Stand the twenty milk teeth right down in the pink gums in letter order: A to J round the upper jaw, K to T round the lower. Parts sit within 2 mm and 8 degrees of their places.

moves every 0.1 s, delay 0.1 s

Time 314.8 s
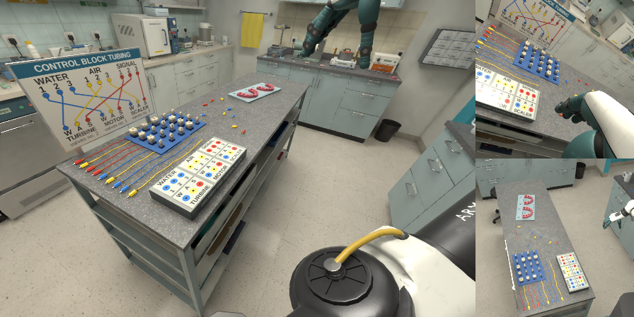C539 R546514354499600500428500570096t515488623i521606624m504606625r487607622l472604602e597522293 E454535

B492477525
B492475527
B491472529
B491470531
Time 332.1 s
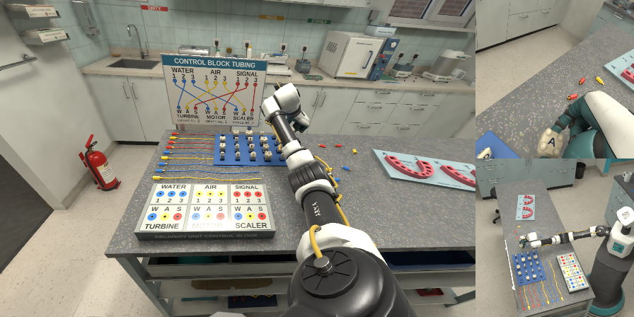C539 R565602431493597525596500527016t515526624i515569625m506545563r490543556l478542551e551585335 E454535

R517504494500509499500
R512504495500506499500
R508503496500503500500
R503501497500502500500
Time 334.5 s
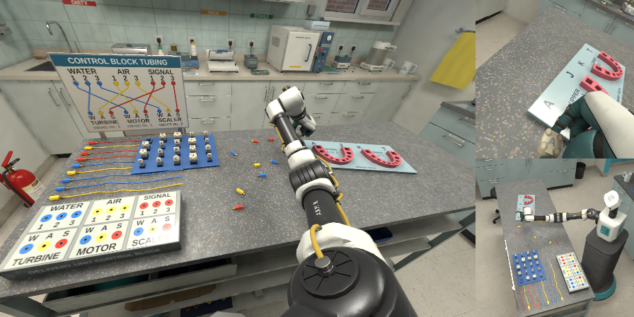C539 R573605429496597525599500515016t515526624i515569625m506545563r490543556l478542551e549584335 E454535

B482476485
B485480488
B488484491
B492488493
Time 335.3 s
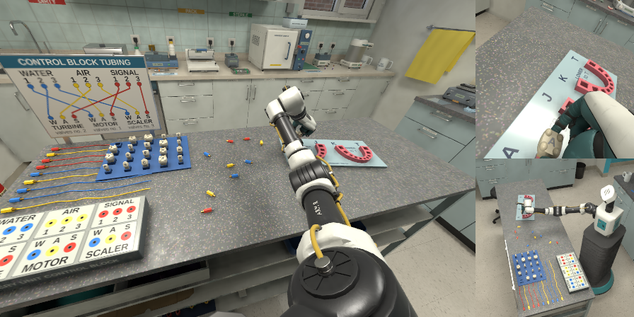C539 R572605429496597525599500515016t515526624i515569625m506545563r490543556l478542551e551584335 E454535

hold
hold
hold
hold
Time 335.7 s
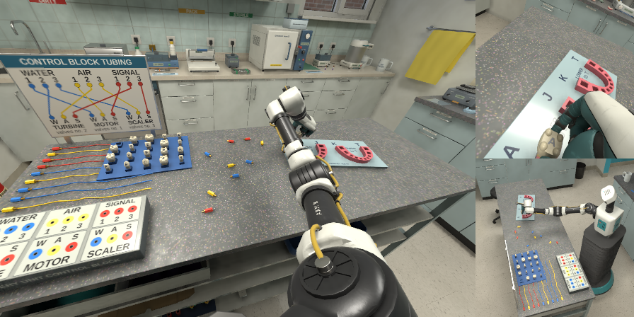C539 R573605430496597525599500515016t515526624i515569625m506545563r490543556l478542551e552584336 E454535

hold
R495502490
R491506484500501499500
R494502487
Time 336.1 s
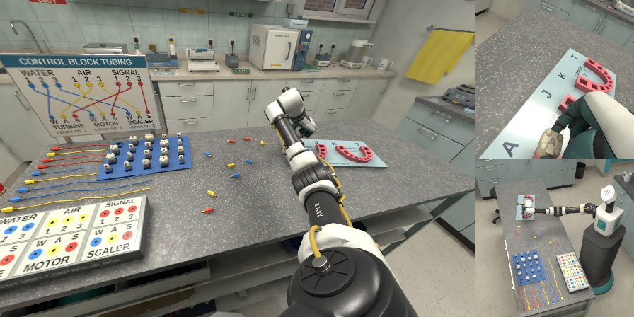C539 R572606427497597525599500514016t515526624i515569625m506545563r490543556l478542551e554585335 E454535

R497497494
R499497497
R500502498
hold
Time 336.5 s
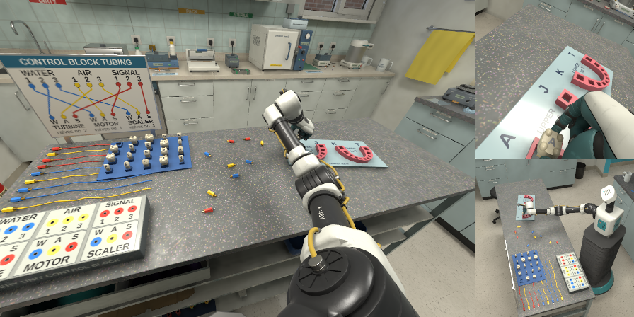C539 R570607426497597525599499514016t515526624i515569625m506545563r490543556l478542551e557587333 E454535

hold
hold
hold
R500500498
R500503498
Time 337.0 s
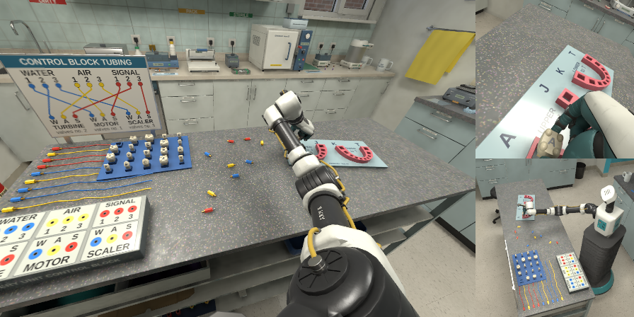C539 R570607426497597525599499514016t515526624i515569625m506545563r490543556l478542551e557587333 E454535

R500504498
R500503498
R500503498
R500504498
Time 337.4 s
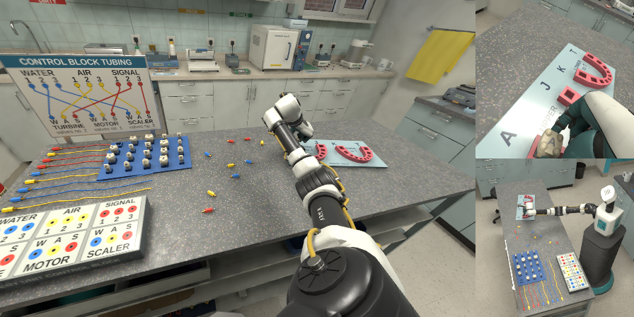C539 R570610426497597525599499514016t515526624i515569625m506545563r490543556l478542551e557588332 E454535

R500504498
R500504498
R500503497
R500503497
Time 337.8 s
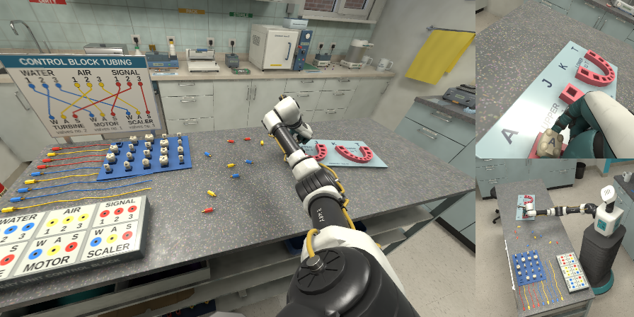C539 R570613426497597525599499514016t515526624i515569625m506545563r490543556l478542551e557589332 E454535

R500503498
R500503498
R500501497
R500499497
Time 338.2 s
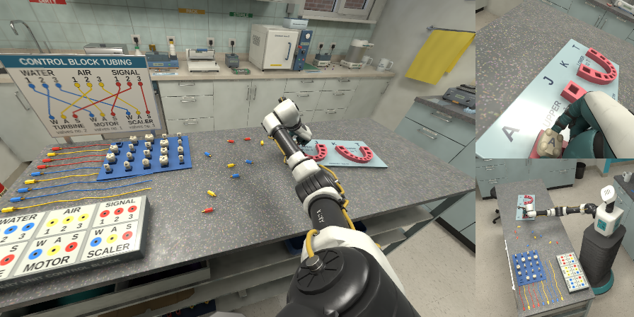C539 R570614426497597525599499514016t516526624i515569625m506545563r490543556l478542551e557589331 E454535

hold
Rt499516496
Rt499510498i501490498
Rt500502500i500498500
R500497498t500499500i500502500
R500495498t500497500i500504500
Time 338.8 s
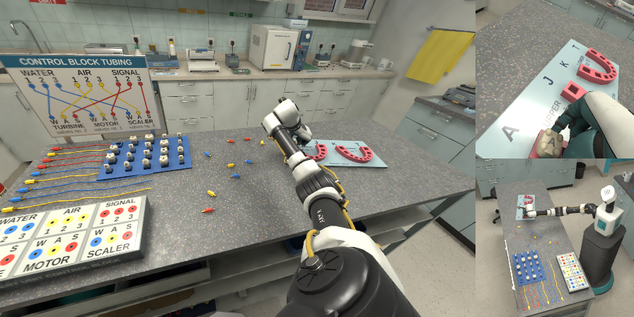C539 R570614426497597525599499514017t516525625i515569625m506545563r490543556l478542551e557589331 E454535

R500491498t500493500i500507500m500500501r500499501l500500501
R500486498t500491500i500508500m500499505r500498504l500499504
R502483498t500494500i500504500m500498507r500499503l500499503
R508484499m500499508r500498506l501498505
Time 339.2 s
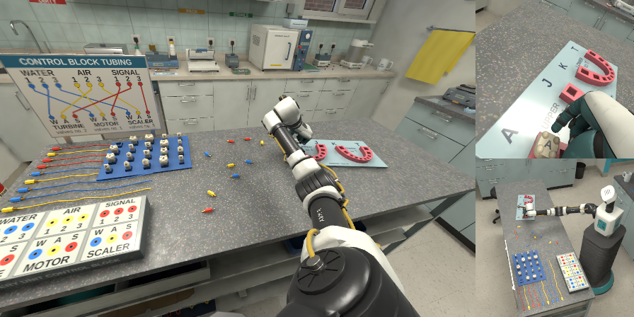C539 R570611426497597525599499514028t516517625i515577625m506544566r490542558l478541553e557588332 E454535

R514488500m500500506r500499504l500500503
R517493501r500500504l500500503
R516497500m500500502r500500502l500500502
R510498499r500500502
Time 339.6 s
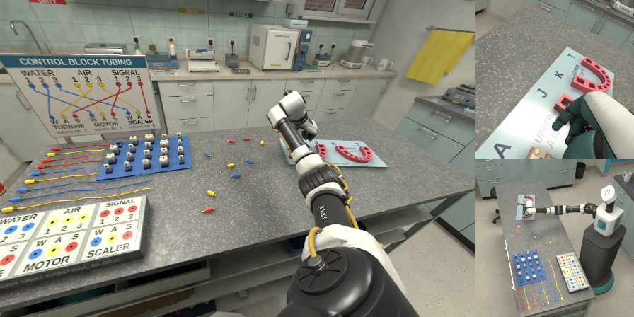C539 R575607427497597525599499514029t516516625i515577625m506543573r490541563l478540557e559585333 E454535

R503498498m500500501r500500502
Rr500500502l501500501
hold
Rr500499501
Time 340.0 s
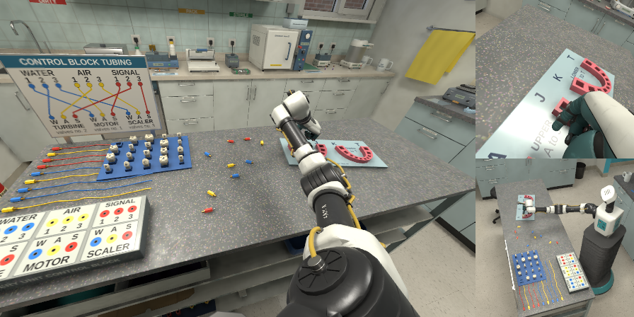C539 R578607427497597525599499514029t516516625i515577625m506543574r490541565l478540558e560584333 E454535

Rl500499501
R500498498
hold
R500498498
hold
R500498498
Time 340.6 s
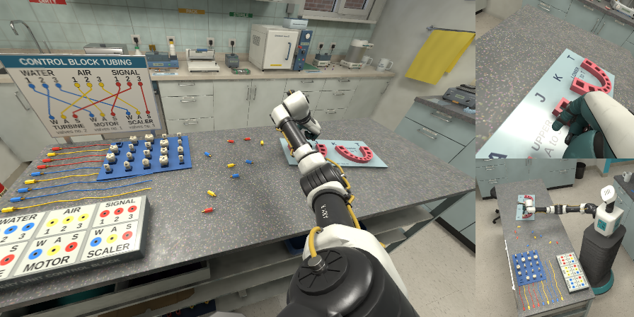C539 R578607427497597525599499514029t516516625i515577625m506543574r490540566l478539560e559585333 E454535

hold
R500500498
R500502498
R500504497
R500504497
